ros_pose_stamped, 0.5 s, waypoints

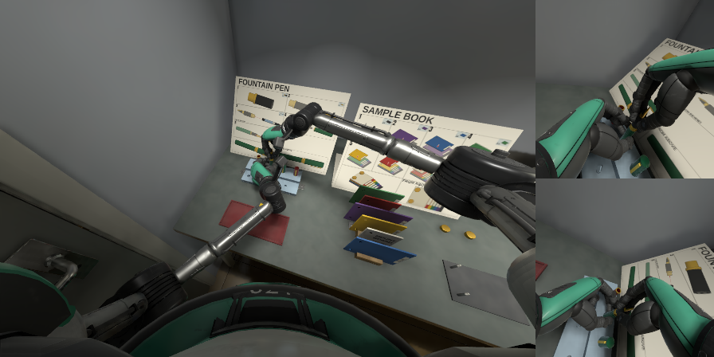R 558 -6 105, 2 -3 -100, 60 80 -1, 0, tips 15 39 124, 24 56 126, 6 51 124, -10 43 56, -22 42 51. L 554 0 60, 77 -40 -50, -46 -89 0, 9, tips 15 -34 124, 24 -58 125, 6 -58 125, -10 -40 60, -21 -40 54. Base. Head 1 50. Camera 98 1 572, 60 1 -80, 2 -100 0
right_pose: {position: {x: 0.5581, y: -0.0064, z: 0.1048}, orientation: {x: 0.315, y: 0.949, z: -0.009, w: 0.014}}
right_gripper: {position: 0.0000}
right_thumb: {thumb_x: 0.0148, thumb_y: 0.0390, thumb_z: 0.1236}
right_index: {index_x: 0.0238, index_y: 0.0560, index_z: 0.1261}
right_middle: {middle_x: 0.0060, middle_y: 0.0505, middle_z: 0.1240}
right_ring: {ring_x: -0.0099, ring_y: 0.0429, ring_z: 0.0561}
right_little: {little_x: -0.0221, little_y: 0.0422, little_z: 0.0509}
left_pose: {position: {x: 0.5542, y: -0.0003, z: 0.0601}, orientation: {x: 0.841, y: -0.205, z: 0.487, w: 0.116}}
left_gripper: {position: 0.0093}
left_thumb: {thumb_x: 0.0146, thumb_y: -0.0337, thumb_z: 0.1238}
left_index: {index_x: 0.0239, index_y: -0.0583, index_z: 0.1252}
left_middle: {middle_x: 0.0058, middle_y: -0.0576, middle_z: 0.1251}
left_ring: {ring_x: -0.0096, ring_y: -0.0401, ring_z: 0.0600}
left_little: {little_x: -0.0210, little_y: -0.0397, little_z: 0.0543}
base: {forward: 0.0000, left: 0.0000, turn_left: 0.000}
head: {pan: 0.018, tilt: 0.874}

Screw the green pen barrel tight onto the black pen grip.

right_pose: {position: {x: 0.5566, y: -0.0049, z: 0.1043}, orientation: {x: 0.726, y: 0.688, z: -0.015, w: 0.008}}
right_thumb: {thumb_x: 0.0182, thumb_y: 0.0532, thumb_z: 0.1178}
right_index: {index_x: 0.0210, index_y: 0.0425, index_z: 0.1209}
right_middle: {middle_x: 0.0063, middle_y: 0.0509, middle_z: 0.1244}
right_ring: {ring_x: -0.0101, ring_y: 0.0428, ring_z: 0.0560}
right_little: {little_x: -0.0216, little_y: 0.0418, little_z: 0.0512}
left_pose: {position: {x: 0.5546, y: -0.0003, z: 0.0601}, orientation: {x: 0.841, y: -0.205, z: 0.487, w: 0.116}}
left_gripper: {position: 0.0000}
left_thumb: {thumb_x: 0.0166, thumb_y: -0.0467, thumb_z: 0.1198}
left_index: {index_x: 0.0229, index_y: -0.0529, index_z: 0.1228}
left_middle: {middle_x: 0.0055, middle_y: -0.0513, middle_z: 0.1227}
left_ring: {ring_x: -0.0106, ring_y: -0.0417, ring_z: 0.0567}
left_little: {little_x: -0.0210, little_y: -0.0407, little_z: 0.0523}
base: {forward: 0.0002, left: 0.0000, turn_left: 0.000}
head: {pan: 0.017, tilt: 0.874}
